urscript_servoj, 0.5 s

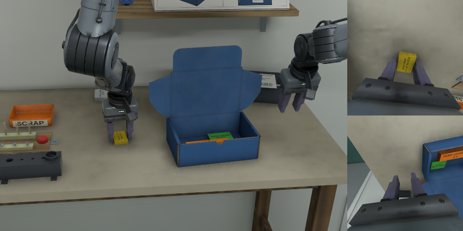R joints -55 21 -25 124 27 -45 5, 137 -200 151, 34 0 -94, -2 100 0, 32. L joints -22 16 -13 88 -9 -54 31, 282 255 16, 17 1 -98, -7 100 0, 45. Torso joints 683. Base. Camera -969 351 746, 87 -18 -47, -19 -98 2
servoj([-0.9605, 0.3593, -0.4326, 2.1631, 0.4710, -0.7905, 0.0868]) # right
rq_move(167) # right
servoj([-0.3774, 0.2709, -0.2259, 1.5427, -0.1566, -0.9418, 0.5349]) # left
rq_move(133) # left
set_torso([0.683])
set_base([0.000, 0.000, 0.0000])

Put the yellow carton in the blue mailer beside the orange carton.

rq_move(155) # left
